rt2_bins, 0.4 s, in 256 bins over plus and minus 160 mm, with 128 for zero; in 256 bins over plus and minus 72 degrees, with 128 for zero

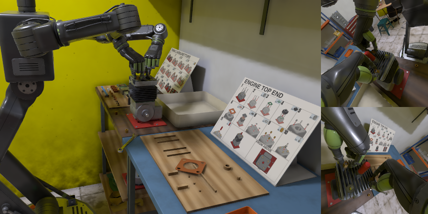R 460 -32 240, 8 -1 -100, 69 -72 7, 3, tips 15 34 125, 16 60 126, 6 44 74, -10 40 66, -21 39 59. L 534 40 240, -7 -2 -100, 58 81 -6, 2, tips 15 -36 125, 16 -62 126, 6 -44 74, -10 -40 66, -21 -39 59. Base. Camera 112 -1225 559, 34 87 -35, 94 -35 4

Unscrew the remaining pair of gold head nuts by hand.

0 128 128 128 129 128 180 255 129 137 125 130 118 125 128 129 126 128 128 126 128 128 126 127 129 128 128 128 182 255 129 119 125 130 139 124 128 128 126 128 128 126 128 128 126 128 128 128
